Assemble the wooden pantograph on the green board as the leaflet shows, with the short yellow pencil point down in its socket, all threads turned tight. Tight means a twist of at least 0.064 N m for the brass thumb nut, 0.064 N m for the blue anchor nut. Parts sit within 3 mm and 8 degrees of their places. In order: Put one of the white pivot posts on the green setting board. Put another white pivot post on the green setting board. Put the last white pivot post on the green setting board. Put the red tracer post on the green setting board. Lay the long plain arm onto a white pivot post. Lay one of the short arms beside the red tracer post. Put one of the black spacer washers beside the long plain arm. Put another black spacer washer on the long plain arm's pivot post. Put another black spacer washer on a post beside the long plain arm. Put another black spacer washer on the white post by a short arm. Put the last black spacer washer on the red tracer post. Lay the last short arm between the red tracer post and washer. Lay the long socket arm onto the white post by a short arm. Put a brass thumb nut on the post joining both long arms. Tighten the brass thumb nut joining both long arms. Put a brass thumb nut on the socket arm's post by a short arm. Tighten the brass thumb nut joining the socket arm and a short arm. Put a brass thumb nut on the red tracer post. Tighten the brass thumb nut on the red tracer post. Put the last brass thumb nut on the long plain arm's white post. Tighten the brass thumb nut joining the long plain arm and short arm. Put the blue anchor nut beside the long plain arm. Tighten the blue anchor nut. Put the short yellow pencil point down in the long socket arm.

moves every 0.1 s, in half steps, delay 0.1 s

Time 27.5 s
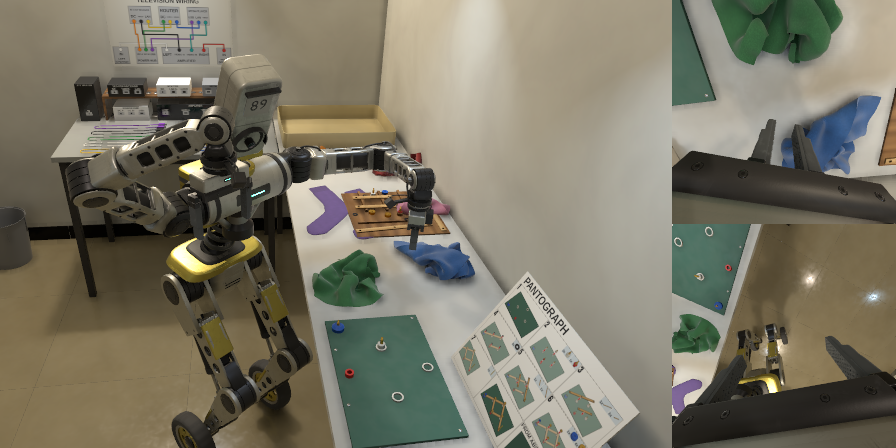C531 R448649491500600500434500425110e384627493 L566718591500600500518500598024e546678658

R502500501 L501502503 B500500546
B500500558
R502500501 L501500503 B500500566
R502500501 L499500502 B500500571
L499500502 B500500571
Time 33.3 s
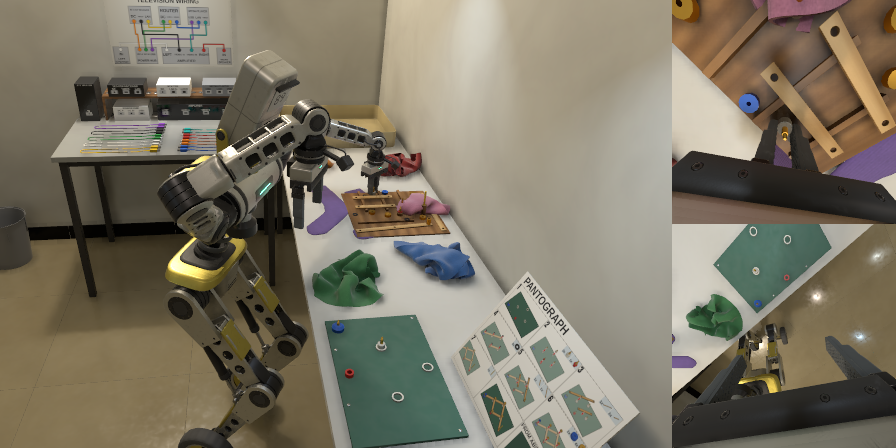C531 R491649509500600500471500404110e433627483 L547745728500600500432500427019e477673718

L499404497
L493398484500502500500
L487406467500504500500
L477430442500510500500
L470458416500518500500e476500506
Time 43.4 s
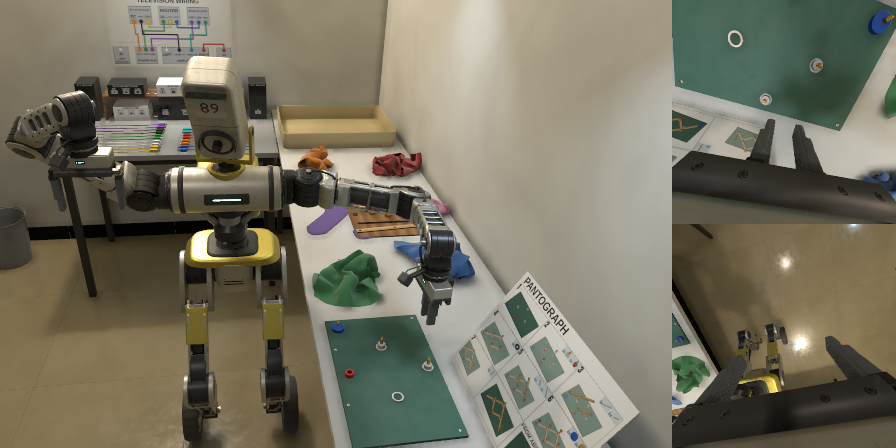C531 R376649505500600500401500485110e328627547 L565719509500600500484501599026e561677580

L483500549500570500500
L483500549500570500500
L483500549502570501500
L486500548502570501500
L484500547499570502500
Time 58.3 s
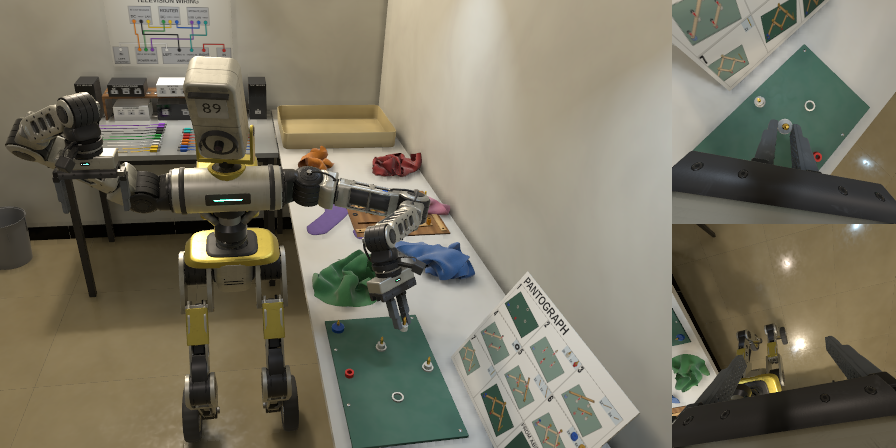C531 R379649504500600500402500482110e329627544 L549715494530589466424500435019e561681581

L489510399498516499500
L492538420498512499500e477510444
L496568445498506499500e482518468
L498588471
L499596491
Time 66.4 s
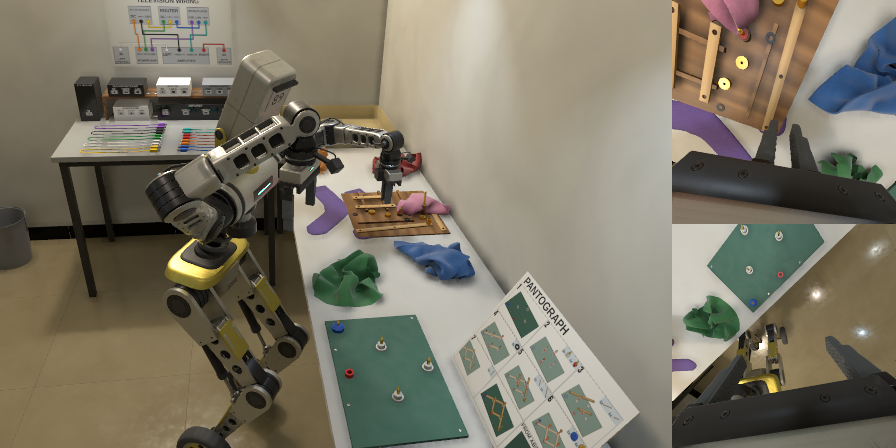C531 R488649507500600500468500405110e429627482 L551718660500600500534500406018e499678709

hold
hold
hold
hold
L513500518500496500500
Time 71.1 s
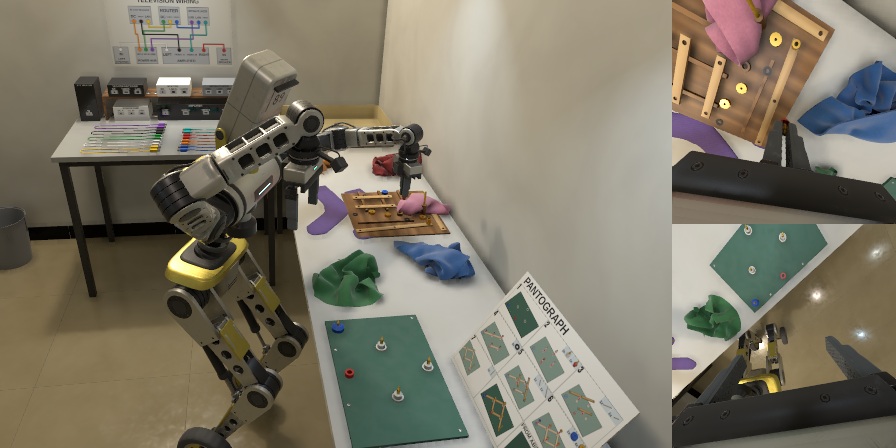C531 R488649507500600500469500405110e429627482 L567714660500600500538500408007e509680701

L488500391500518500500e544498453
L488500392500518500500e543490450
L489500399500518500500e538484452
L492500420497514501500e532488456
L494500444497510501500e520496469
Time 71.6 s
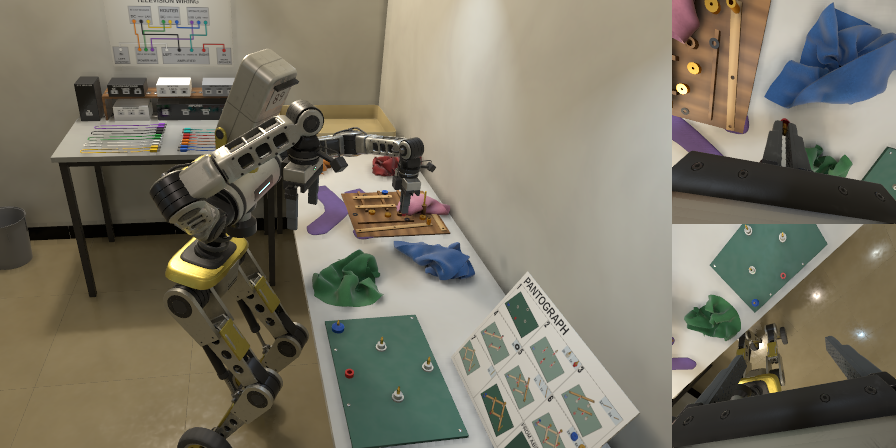C531 R488649507500600500469500405110e429627482 L564714632501600500522500402007e520679689

L496500471e510496485
L499500491500502500500e505496493
Le500502500
hold
hold
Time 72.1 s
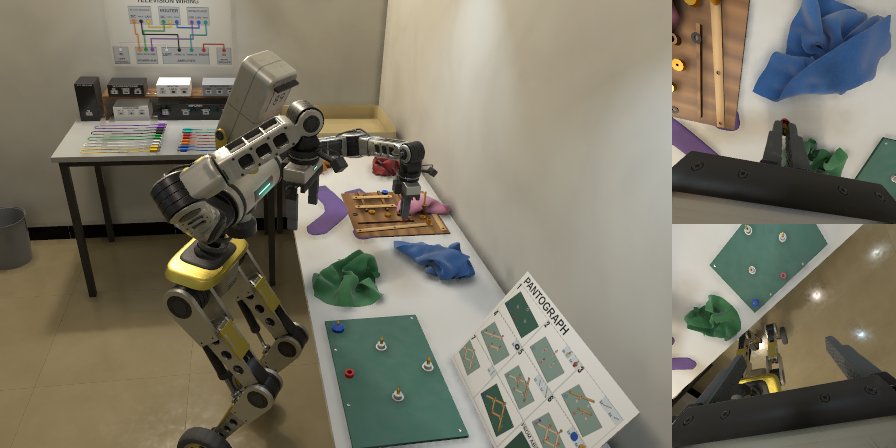C531 R488649507500600500469500405110e429627483 L563714627500600500519500402007e523678684

L500500500 B500500499
B500500493
B500500481
B500500468
R499500497 L499500497 B500500455
R498500499 B500500444
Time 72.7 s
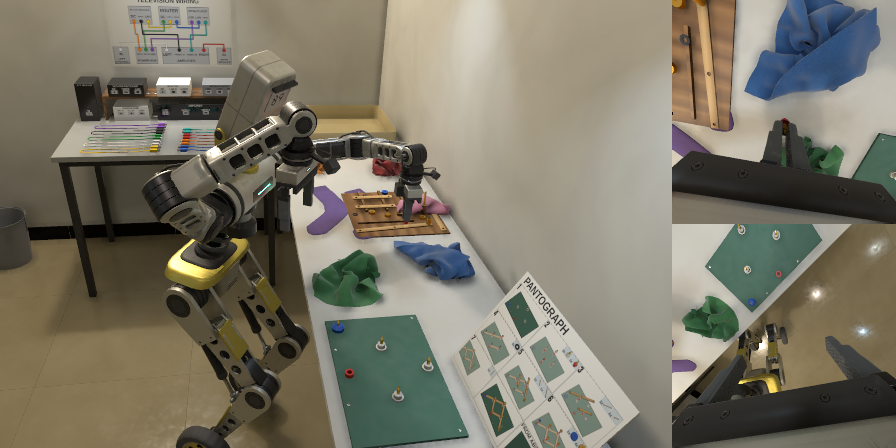C531 R484649504500600500464500407110e423627483 L565714620500600500514500401007e528678680

R498500499 L501500498 B500500435
R498500499 B500500429
B500500425
B500500423
L498498499 B500500424
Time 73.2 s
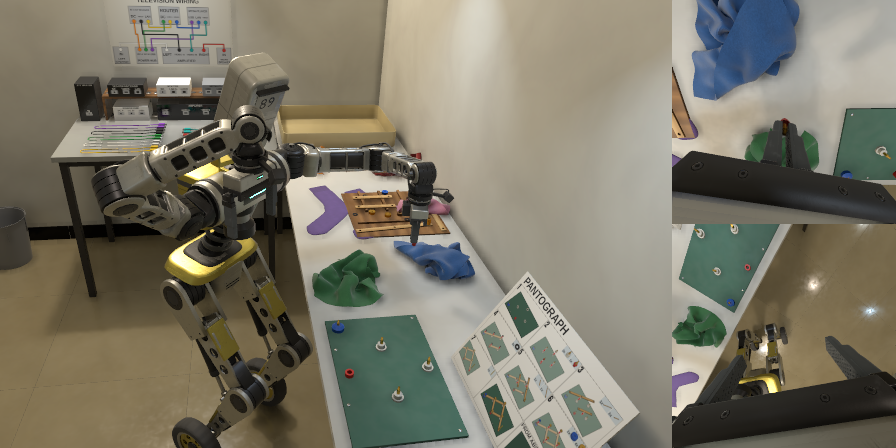C531 R459649494500600500443500418110e396628488 L566714587500600500490500401007e545678653

B500500428
L500500500 B500500435
B500500443
B500500453
B500500465
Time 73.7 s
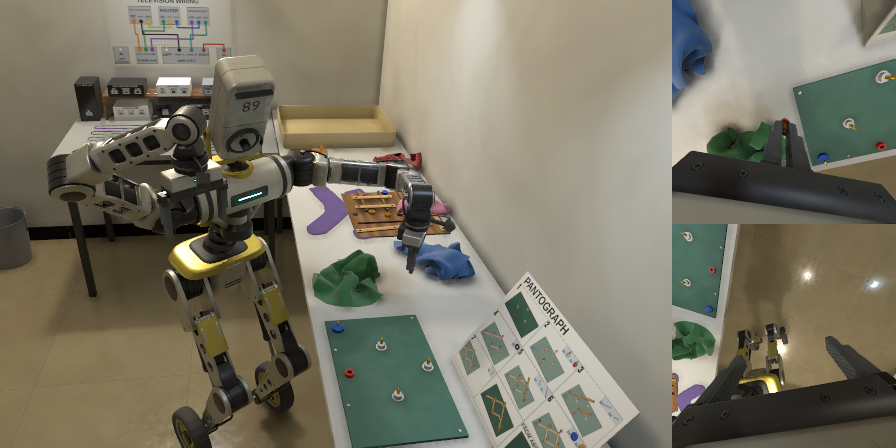C531 R432649490500600500424500435110e369628500 L559714553500600500465500406007e556678622

R502500501 L501500503 B500500479
B500500492
L501500503
R502500501
hold
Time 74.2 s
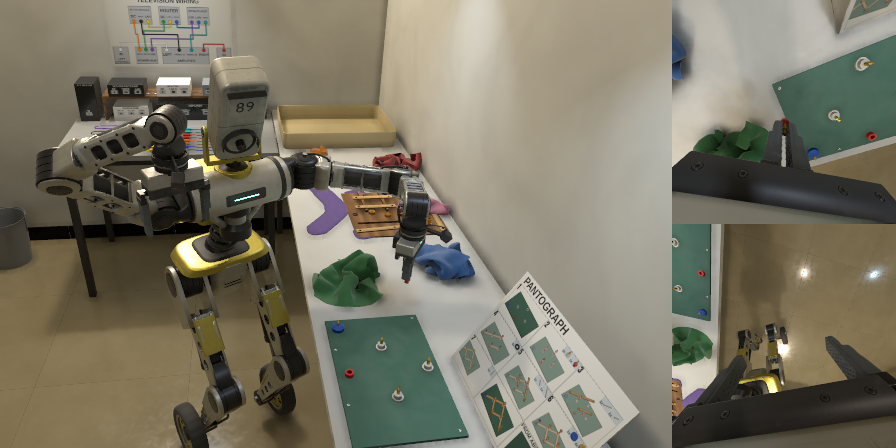C531 R425649490500600500419500441110e363627505 L556714544500600500458500409007e557678614

hold
L497500497
L486500480500504500500
L472500457500510500500e496484460
L453500433500514500500e491480439
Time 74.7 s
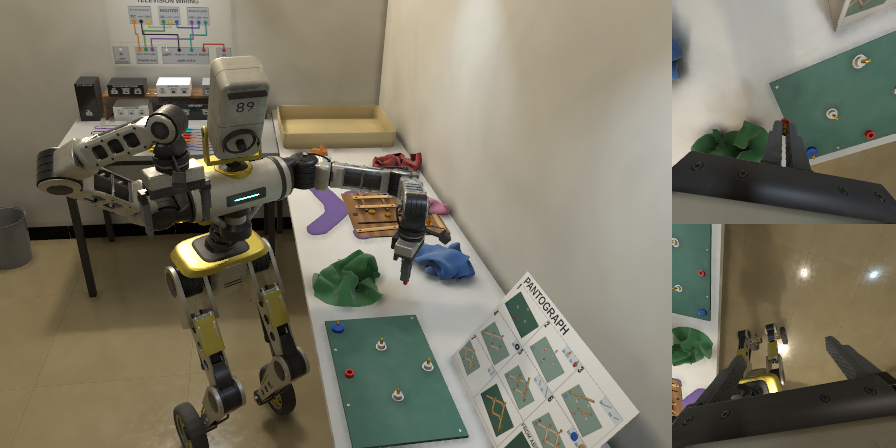C531 R425649491500600500419500441110e363627505 L554714542500600500456500410007e557678612

L442498418500516500500
L436500409500518500500
L435500407498520499500
L434500408498520499500
L436500409498520499500
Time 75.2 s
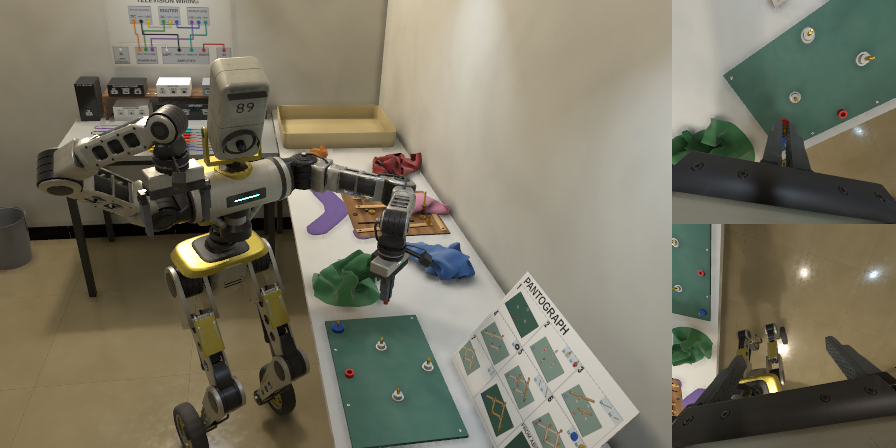C531 R425649490500600500419500441110e363628505 L539714519500600500442500418007e552675590

L436500409500518500500
L436502409500518500500
L439516412498518499500
L446536423498518499500
L464568450498512499500
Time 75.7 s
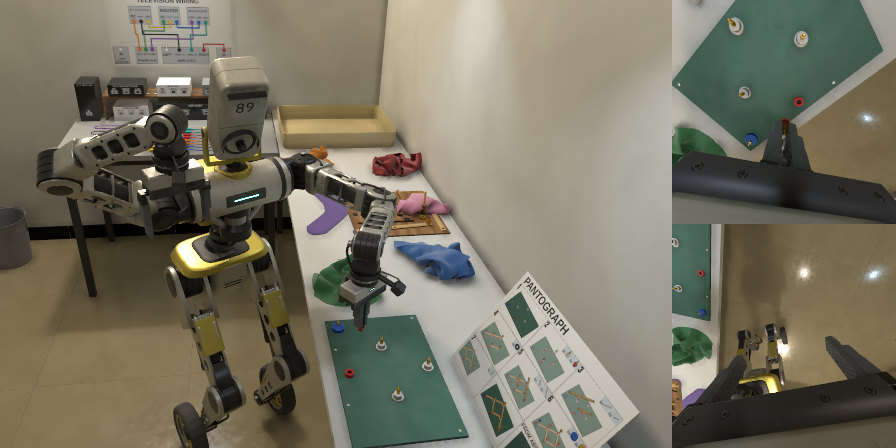C531 R425649490500600500419500441110e363628505 L521717493500600501428500431007e532674563

L484592475
L498586493
L501562498
L500530500
hold
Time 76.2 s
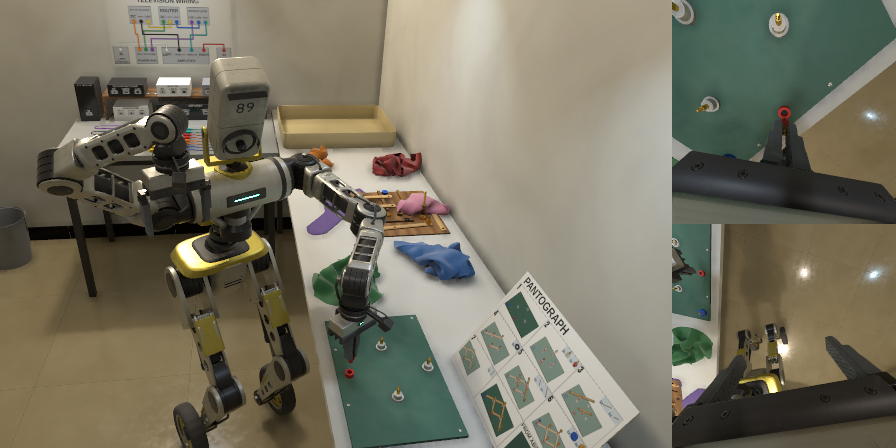C531 R425649490500600500419500441110e363628505 L519735490500600500427500432007e529682561

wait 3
L500504500
L500508500
L500512500
L500512500
L500512500
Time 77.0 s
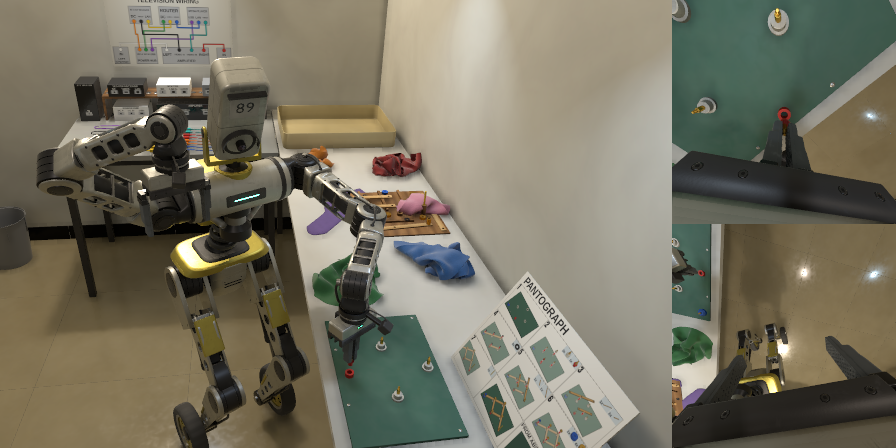C531 R425649490500600500419500441110e363628505 L519737490500600500427500432007e529683561

L500510500
L500510500
L500512500
L500512500
L500510500
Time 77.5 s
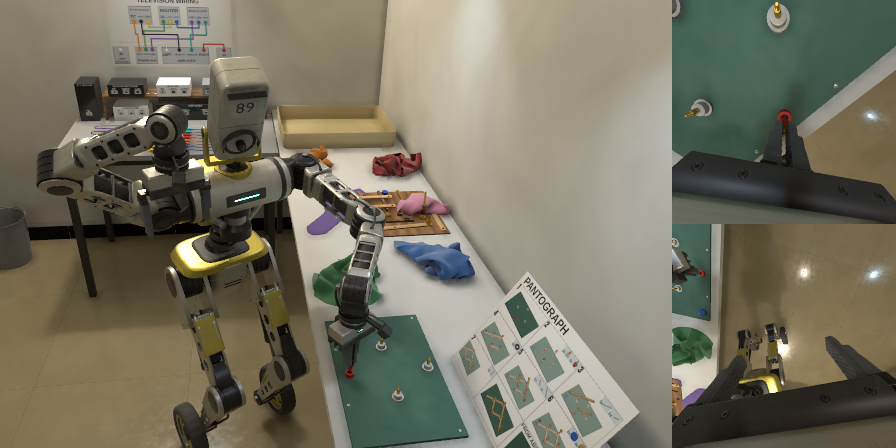C531 R425649490500600500419500441110e363628505 L519740490500600500427500432007e529685561

L500510500
L500512500
L500512500
L500512500
L500510500
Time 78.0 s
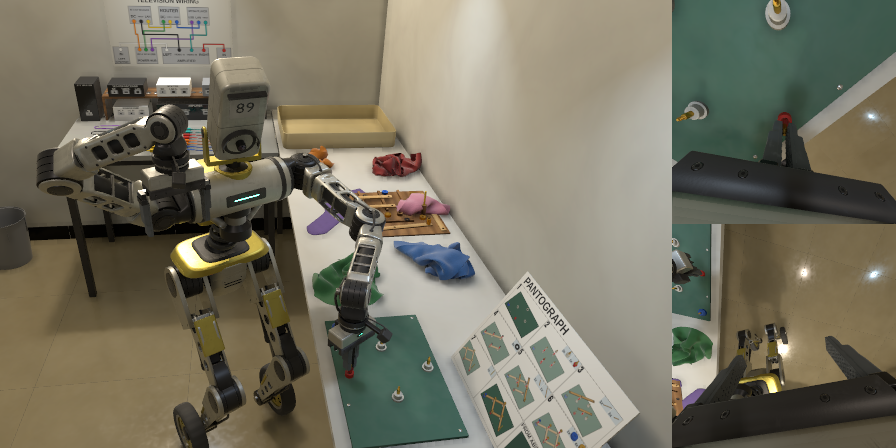C531 R425649490500600500419500441110e363628505 L519743490500600500427500432007e529686561

L500510500
L500508500
hold
L500502500
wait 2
L500502500502500501513
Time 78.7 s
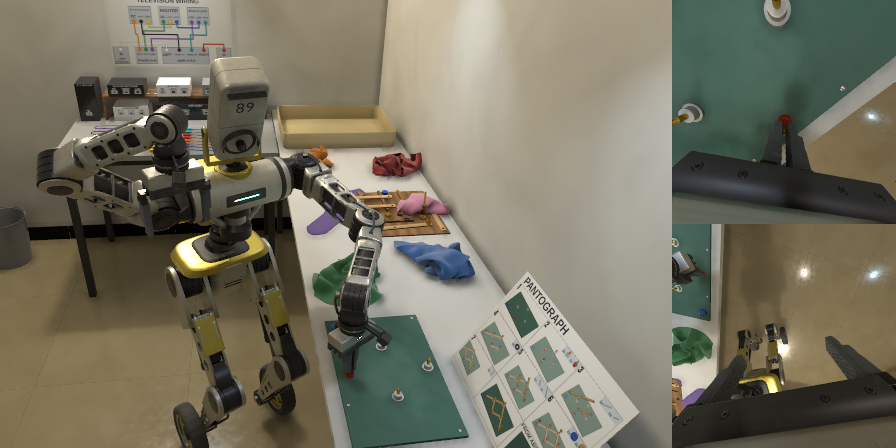C531 R425649491500600500419500441110e363628505 L519745490500600500427500432007e528687561

hold
L500500500500500500500
hold
L500486500
L500466500
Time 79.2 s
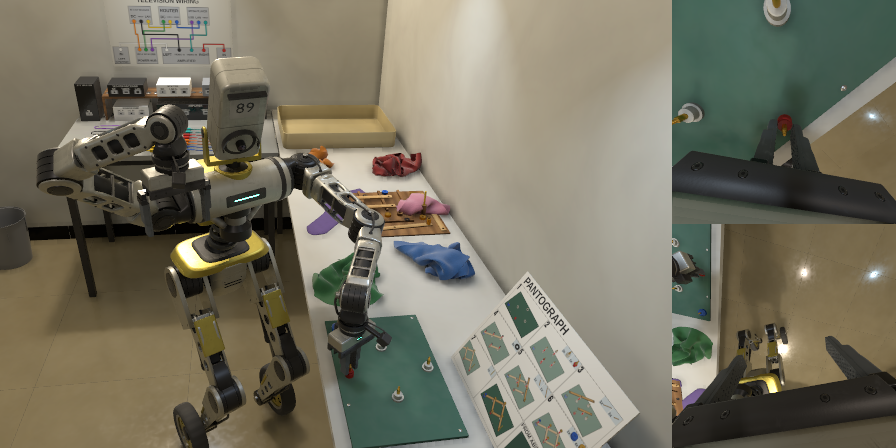C531 R425649491500600500419500441110e363628505 L519745490500600500427500432020e528687561

L500438500
L500414500
L506404511500496500508
L517410534500488500500
L530432561500476500500
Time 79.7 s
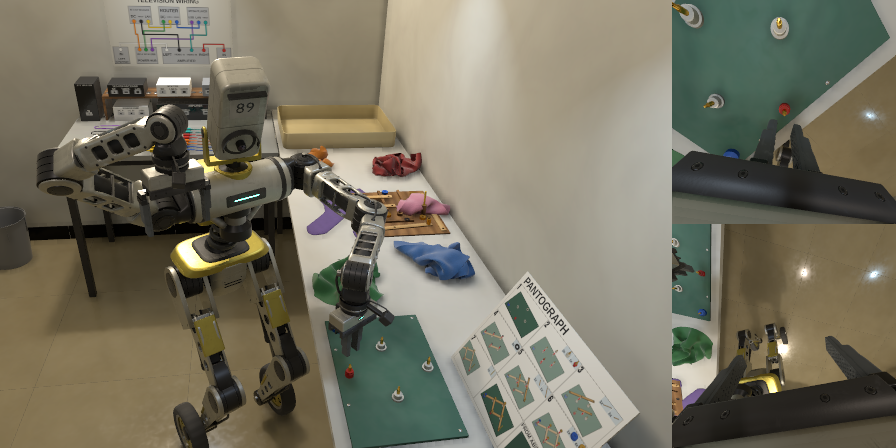C531 R425649490500600500419500441110e363628505 L519728491500600500427500431028e530678562

L541466582502466501500
L549492596502460501500
L550502603502458501500
L549502602502458501500
L549502602502458501500
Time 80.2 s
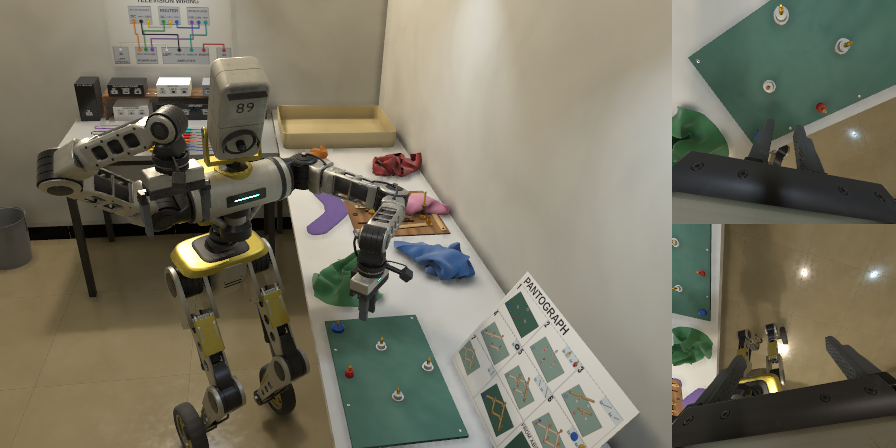C531 R425649490500600500419500441110e363628505 L530718512500600500451500413028e547676581

L549502602502460501500
L550502603502460501500
L549502602501458503500
L549502600499458502500
L549502600500460500500
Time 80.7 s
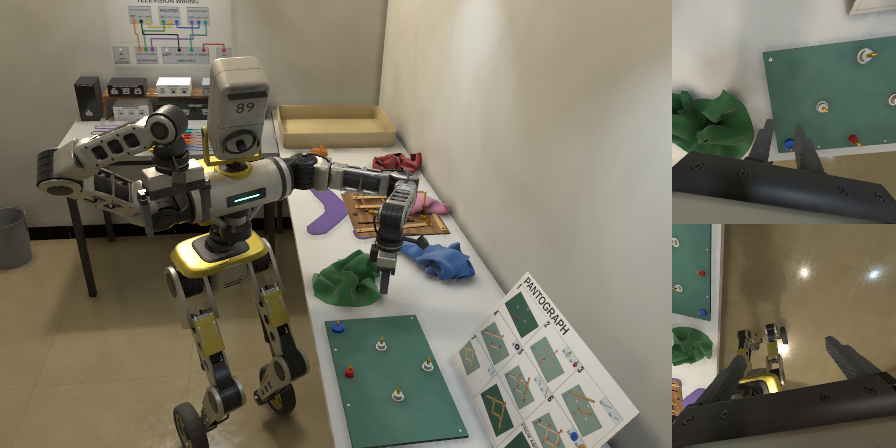C531 R425649490500600500419500441110e363628505 L542718539500600500487500401028e557678609

L549502600502460501500
L549500602502460501500
L549500600502460501500
L549500600502460501500
L549500600502460501500
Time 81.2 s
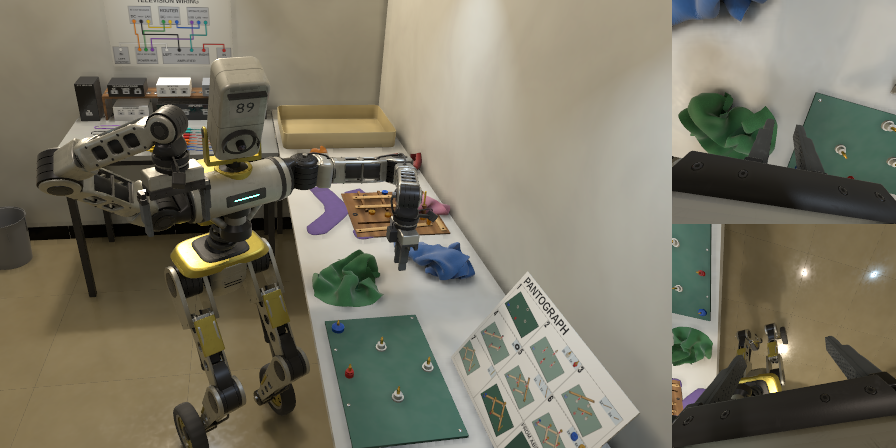C531 R425649491500600500419500441110e363628505 L555718566500600500524500403028e555677638

L549500600500460500500
L549500600501460498500
L549500600503460499500
L549500600502460501500
L549500600500460500500
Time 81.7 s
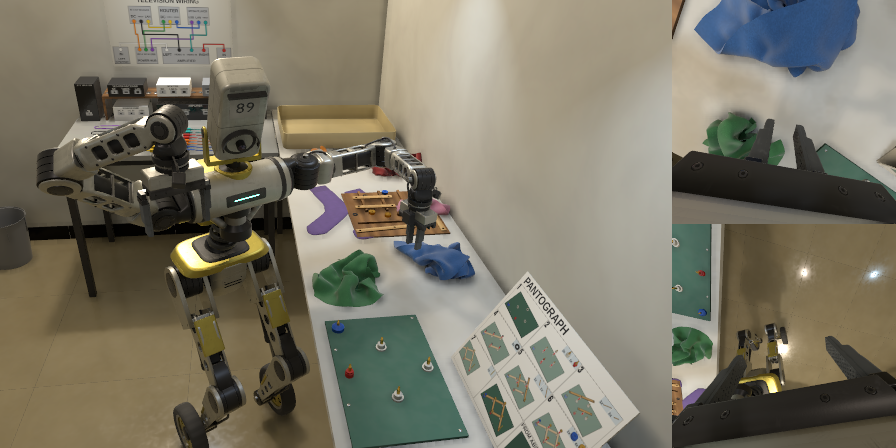C531 R425649490500600500419500441110e363628505 L569718596500600500561500421028e542673664

L549500600500460500500
L547500600500460500500
L549500600500458500500
L549500600503458499500
L549500600503460499500e477498521
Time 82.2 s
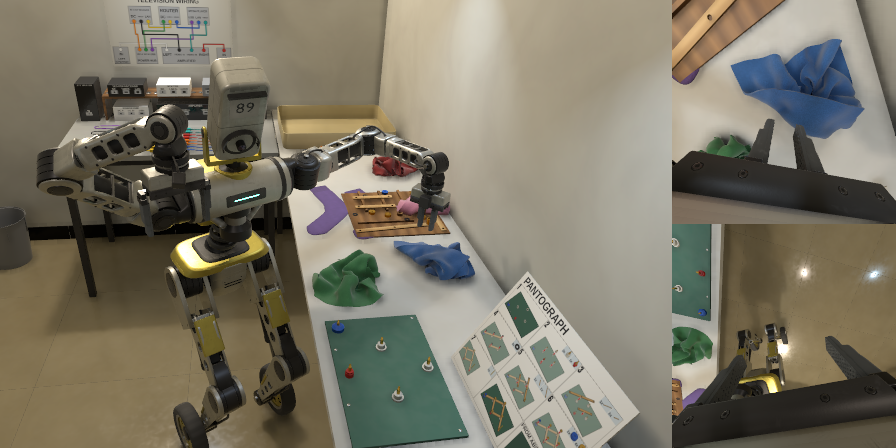C531 R425649490500600500419500441110e363628505 L582718623499600499586500449028e532669676

L549500600500460500500e481500516
L549500600500460500500e488500510
L549500600501460498500
L550500598501460498500
L547500600501460498500
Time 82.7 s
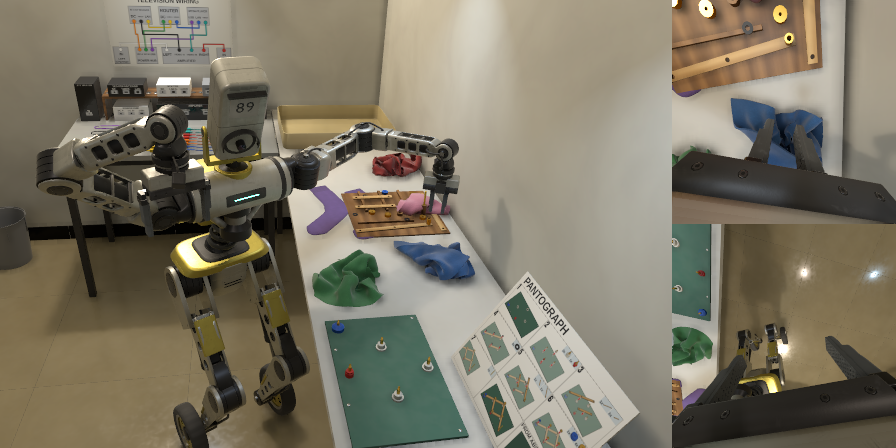C531 R425649490500600500419500441110e363627505 L594718648499600499598500481028e529669678

L548500598502462501500
L544500586502466501500
L533500564501474498500
L522500538501484498500
L509500516
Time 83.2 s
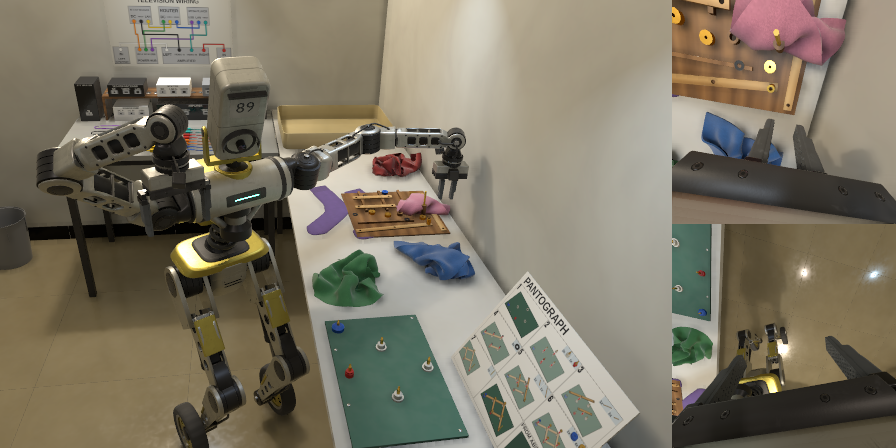C531 R425649490500600500419500441110e363627505 L605719671499600499599501513028e533669674

hold
hold
hold
L500520504
L499542513503498499500
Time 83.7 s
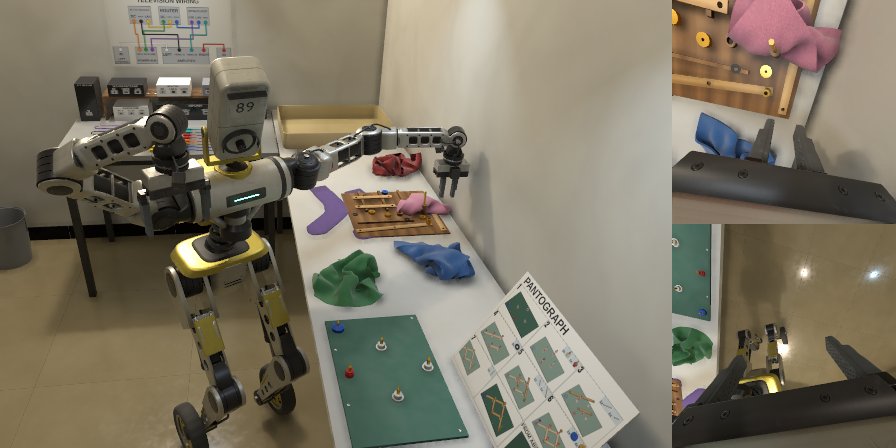C531 R425649490500600500419500441110e363627505 L606719674500600499599500516028e534669673

L497566520e493512508
L495580524
L498572523
L497552518
L499526508
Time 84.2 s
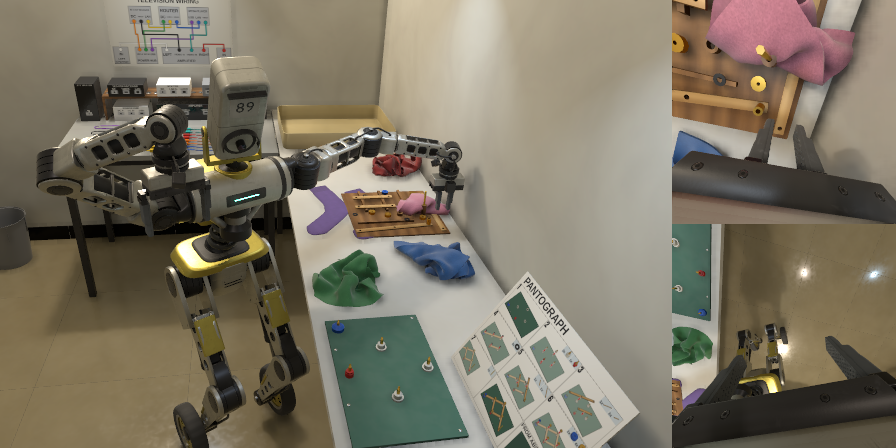C531 R425649491500600500419500441110e363627505 L605736679500600500599500517028e534672674

hold
hold
hold
L498516499500502500500
L498532499
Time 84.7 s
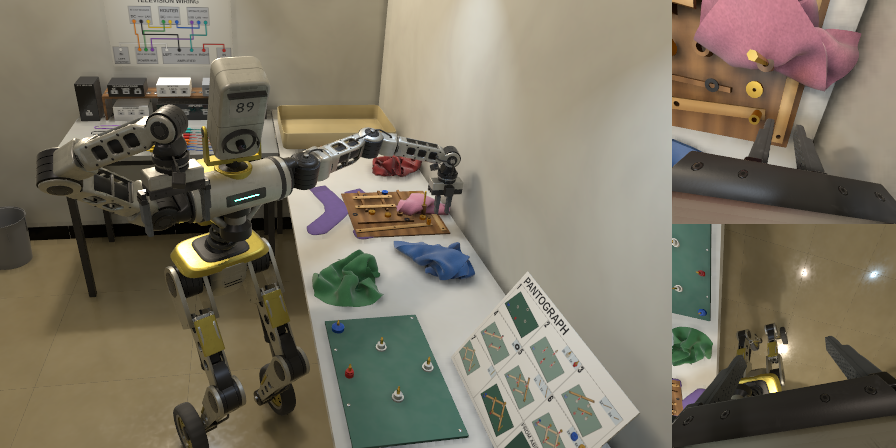C531 R425649490500600500419500441110e363627505 L605739680500600500599500517028e534672674

L500540500
L502536501
L500530500
L500524500
L500516500
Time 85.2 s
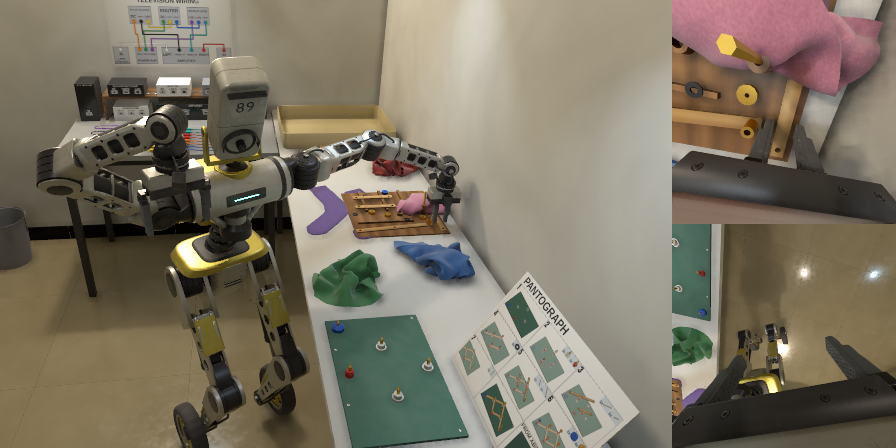C531 R425649490500600500419500441110e363627505 L605749679500600500599500516028e536673672

L500508500
hold
hold
L500500500500500500472
hold
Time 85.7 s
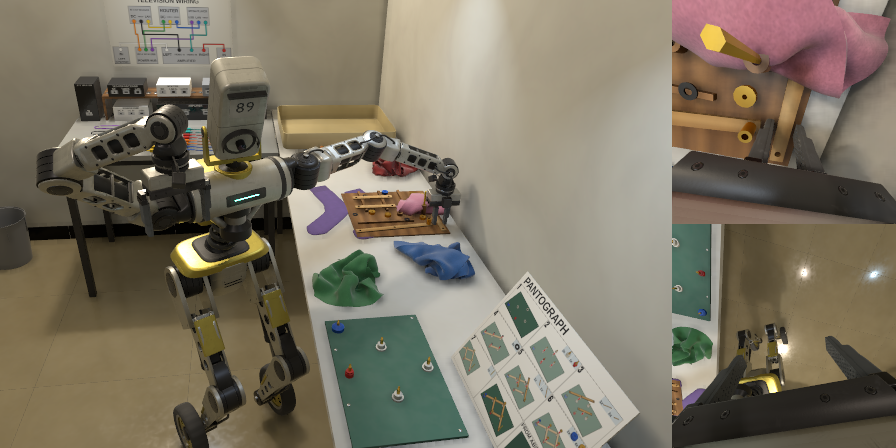C531 R425649490500600500419500441110e363627505 L605750679500600500599500516024e536674671

hold
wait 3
L502484488
L504466474
L507454447
L513452421
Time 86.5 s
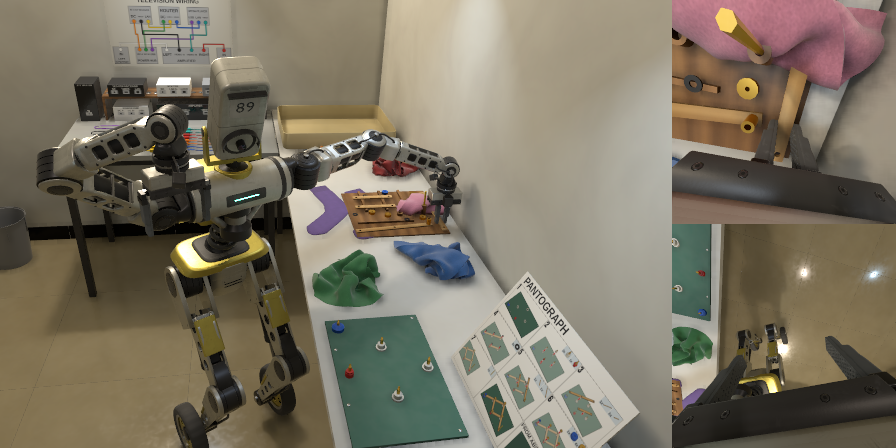C531 R425649491500600500419500441110e363627505 L606745676500600500599500516019e536672672

L515452405
L516452403
L514450407
L514448407
L514444409
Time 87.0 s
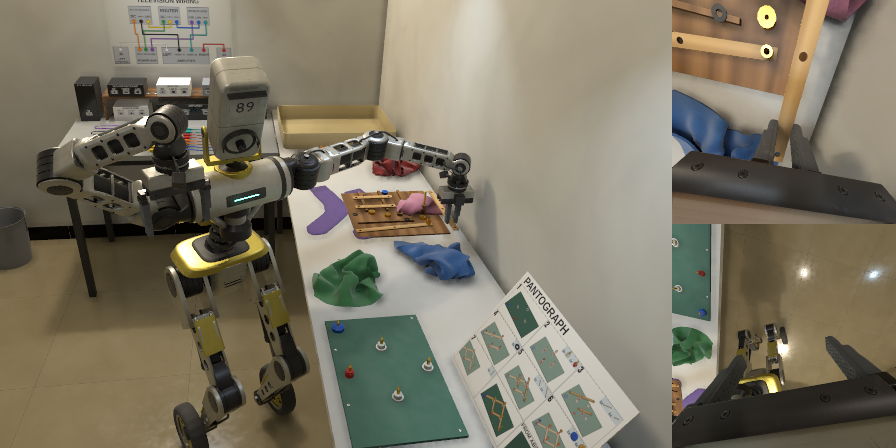C531 R425649490500600500419500441110e363627505 L610732651500600501599500516019e540673667

L513444411
L504448412500506500500
L491456413500514500500
L466474416499530502500
L441492419499542502500
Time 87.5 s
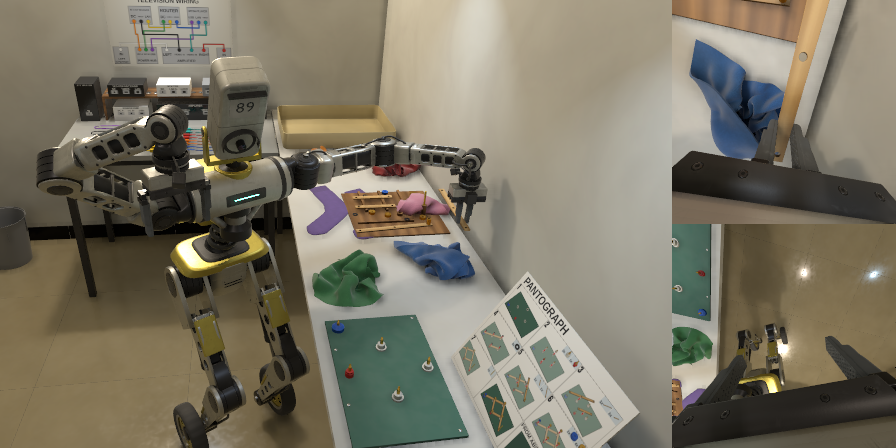C531 R425649490500600500419500441110e363627505 L611719630500600500599500511019e546674659

L428502421500548500500
L426502420497550501500
L428502421499552502500
L428502421499552502500
L428502419499550502500
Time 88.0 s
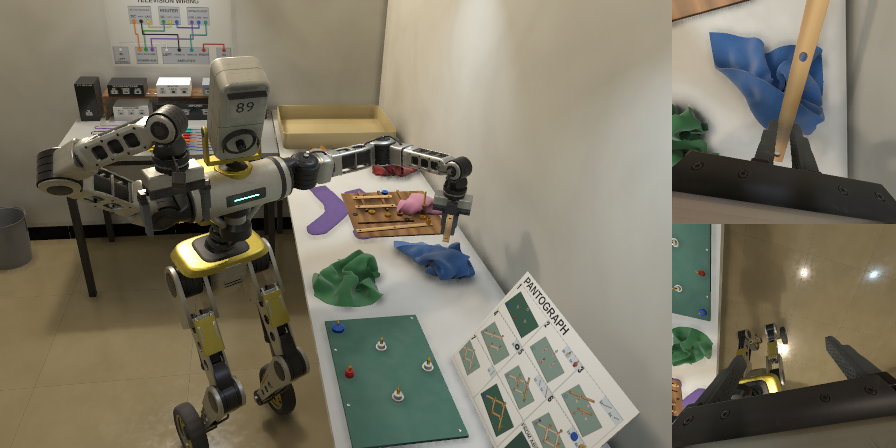C531 R425649490500600500419500441110e363627505 L594718608501600500595500469019e545674660

L428500419499550502500
L428500419499550502500e519502467
Re498496499 L428500419499550502500e521500461
L428502419500550500500e524502454
L428502419500550500500e525504445
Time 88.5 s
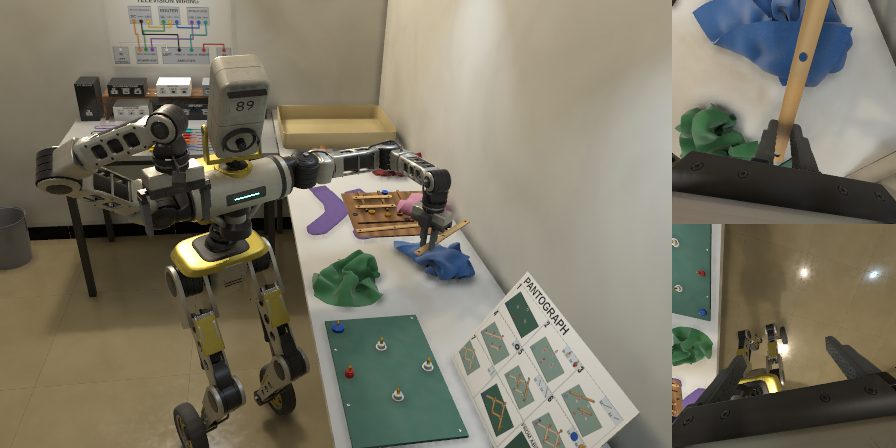C531 R425649491500600500419500441110e363627505 L573718584500600500567500426019e551675650

L428500421499550502500e526502437
L428498421499550502500
L428500421500550500500
L428500419498550499500
L428500419499550502500
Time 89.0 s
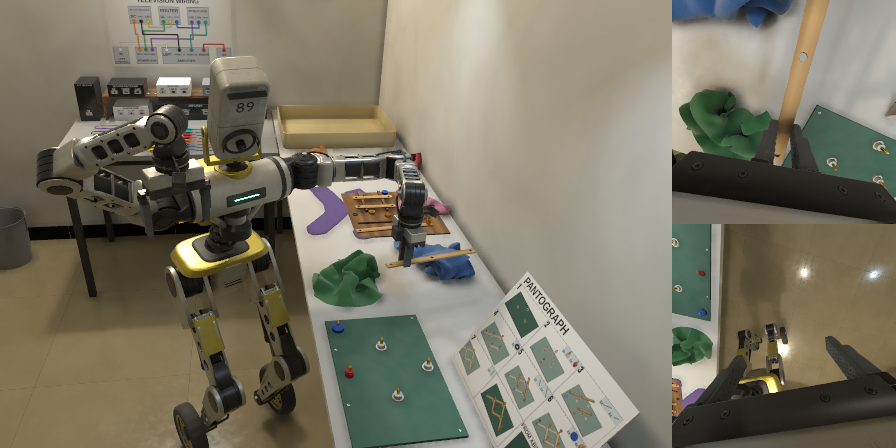C531 R425649490500600500419500441110e363627505 L554718562500600501526501404019e557676631

L428500419499550502500
L428500419500550500500
L429500421498550499500
L429500421498550499500e486494403
L430502420500548500500
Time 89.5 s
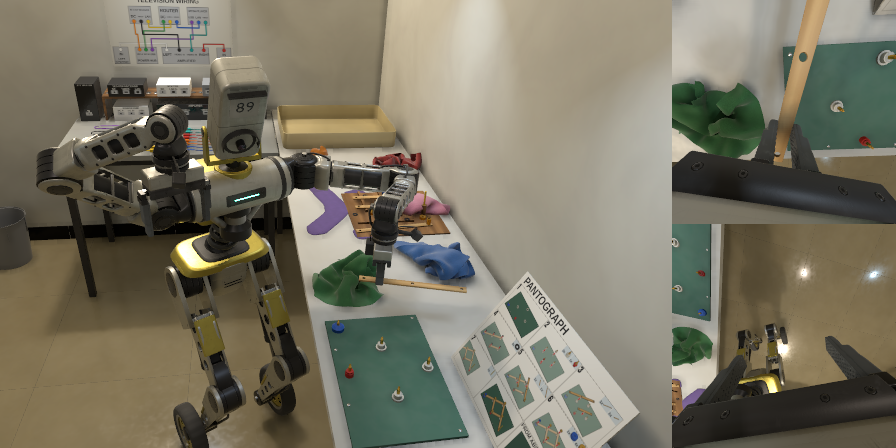C531 R425649490500600500419500441110e363627505 L537718543500600501484501401019e557677610

L432510425500546500500
L442526435497540501500
L466560461497524501500
L490584488
L500580500500502500500
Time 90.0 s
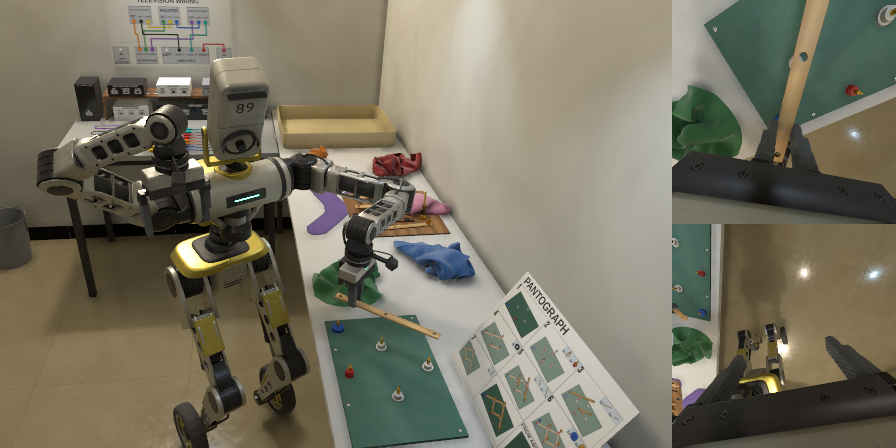C531 R425649490500600500419500441110e363628505 L521725525500600500450500414019e551679590

L501556503
L500528500
L500510500
hold
hold
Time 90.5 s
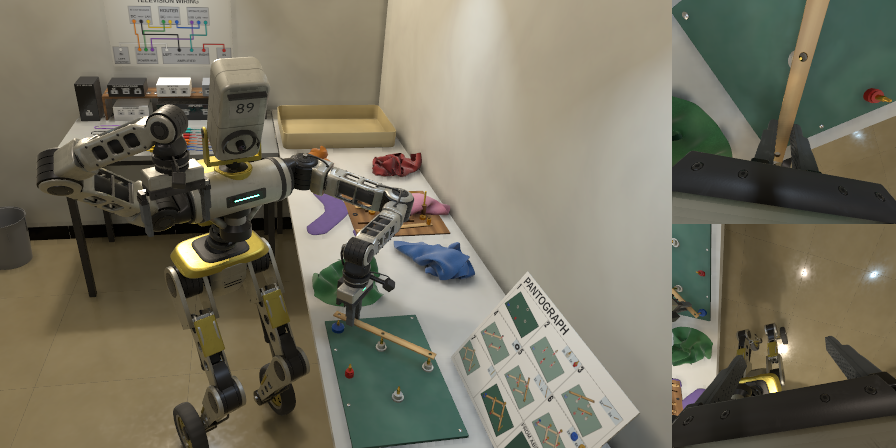C531 R425649490500600500419500441110e363628505 L521738525500600501449500414019e551685591

L499500502
L499504502500498500500
L500508500498498499500
L500510500
L500510500
L500510500
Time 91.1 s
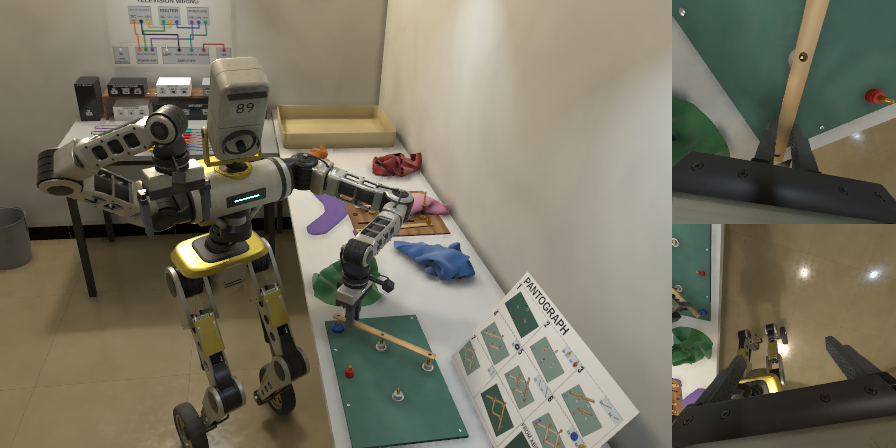C531 R425649490500600500419500441110e363628505 L521739525500600500449500414019e551686591

L500510500
L500510500
L500512500
L500512500
L500510500
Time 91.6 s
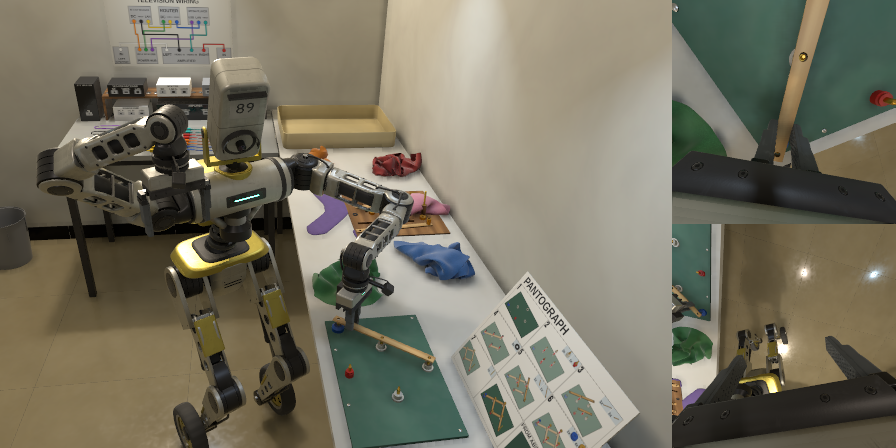C531 R425649490500600500419500441110e363628505 L521742525500600500449500414019e551687591

L500510500
L500510500
L500510500
L500508500
L500506500
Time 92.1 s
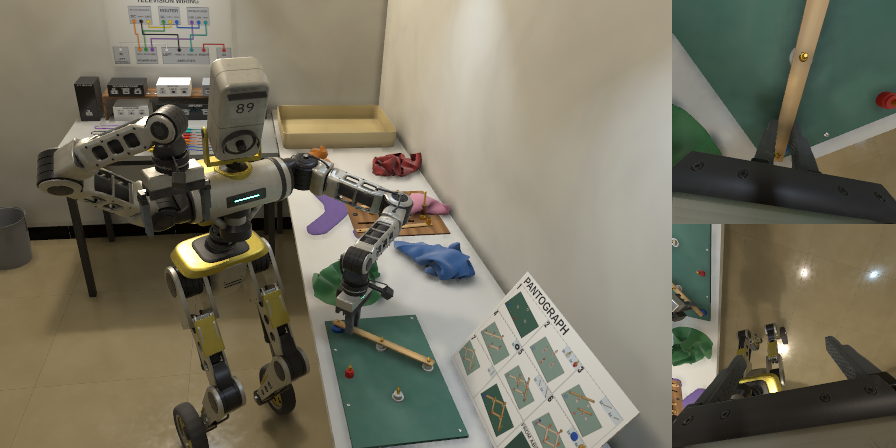C531 R425649490500600500419500441110e363628505 L521745525500600500449500414019e551688591

hold
hold
L500502500502500501511
hold
hold
hold
